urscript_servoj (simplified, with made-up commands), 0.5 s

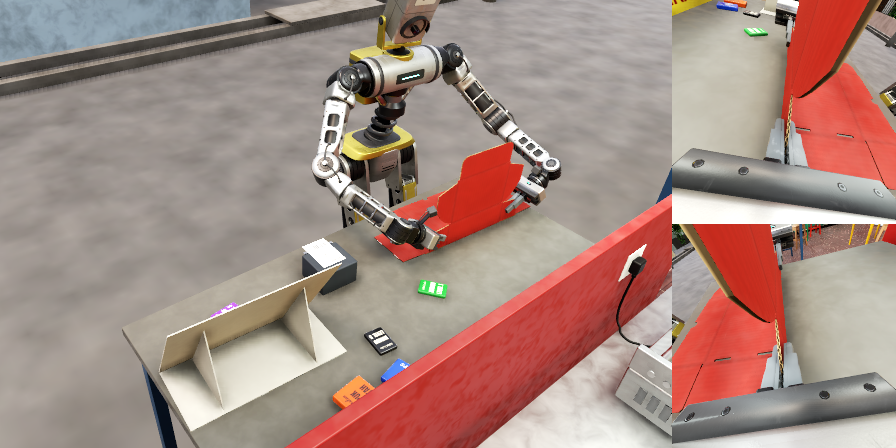R joints 41 39 -56 65 122 -67 -98, 477 -139 47, -2 88 -48, 100 4 3, 2. L joints 33 31 -30 60 103 -82 -97, 481 162 48, -3 -88 -48, -100 6 -3, 2. Torso joints 460. Base. Camera 1434 -1241 1117, -65 48 -59, 57 82 3
right: servoj([0.7108, 0.6746, -0.9706, 1.1288, 2.1272, -1.1700, -1.7107])
right: rq_move(250)
left: servoj([0.5715, 0.5379, -0.5264, 1.0502, 1.7924, -1.4310, -1.6923])
left: rq_move(250)
set_torso([0.460])
set_base([0.000, 0.000, 0.0000])

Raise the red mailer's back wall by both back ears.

right: servoj([0.7775, 0.6458, -0.9873, 1.1563, 1.9307, -1.2163, -2.1667])
right: rq_move(255)
left: servoj([0.6350, 0.5331, -0.5838, 1.0996, 1.6478, -1.4509, -2.1908])
left: rq_move(255)
set_torso([0.459])
set_base([0.000, 0.000, 0.0004])
